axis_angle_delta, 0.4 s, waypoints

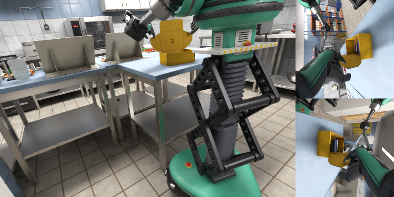R 598 -184 1067, 55 45 -70, -64 77 -1, 24, tips 15 20 125, 16 74 125, 6 44 74, -10 40 66, -21 39 59. L 597 174 1068, 54 -47 -70, 66 75 0, 24, tips 15 -19 124, 15 -74 125, 6 -43 74, -10 -40 66, -22 -39 60. Base. Camera -605 547 1117, 89 -22 -40, -28 -95 -9

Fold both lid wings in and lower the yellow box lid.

right position: -0.4 1.9 -0.8; rotation: 0.63 0.75 -0.21 0.1; gripper: 1.5; thumb: 0.0 0.7 0.0; index: 0.0 -0.5 0.0; middle: 0.0 0.0 0.0; ring: 0.0 0.1 0.1; little: 0.0 0.0 0.0
left position: -0.1 -1.8 -0.7; rotation: 0.31 0.25 0.92 0.2; gripper: 1.7; thumb: 0.0 -0.5 0.0; index: 0.0 0.4 0.0; middle: 0.0 0.0 0.0; ring: 0.0 0.0 -0.1; little: 0.1 0.0 0.0
base: 0.0 0.0 0.0
